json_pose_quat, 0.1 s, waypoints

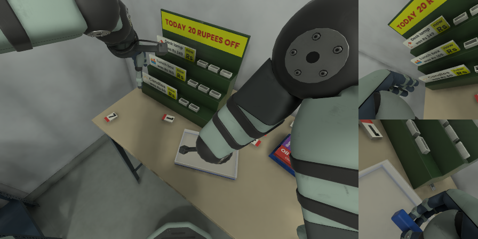R 407 -119 41, 0 0 -100, 95 -31 0, 12, tips 13 26 105, 20 50 106, 5 51 105, -8 34 55. L 525 89 279, 0 0 -100, -100 0 0, 81, tips 13 10 103, 18 -89 104, 3 -89 105, -11 -90 102. Base. Camera 129 -2 568, 62 -2 -79, -4 -100 0
{"right": {"position": [0.407, -0.119, 0.041], "rotation": [0.001, -0.811, -0.585, -0.001], "gripper": 0.012, "thumb": [0.013, 0.026, 0.105], "index": [0.020, 0.050, 0.106], "middle": [0.005, 0.051, 0.105], "ring": [-0.008, 0.034, 0.055]}, "left": {"position": [0.525, 0.089, 0.279], "rotation": [0.000, 0.707, -0.707, -0.001], "gripper": 0.081, "thumb": [0.013, 0.010, 0.103], "index": [0.018, -0.089, 0.104], "middle": [0.003, -0.089, 0.105], "ring": [-0.011, -0.090, 0.102]}, "base": [0.000, 0.000, 0.000]}

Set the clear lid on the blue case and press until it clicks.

{"right": {"position": [0.408, -0.119, 0.041], "rotation": [0.006, -0.813, -0.583, 0.005], "thumb": [0.013, 0.024, 0.105], "index": [0.020, 0.048, 0.106], "middle": [0.005, 0.048, 0.105], "ring": [-0.008, 0.034, 0.056]}, "left": {"position": [0.526, 0.088, 0.279]}, "base": [0.000, -0.001, 0.001]}
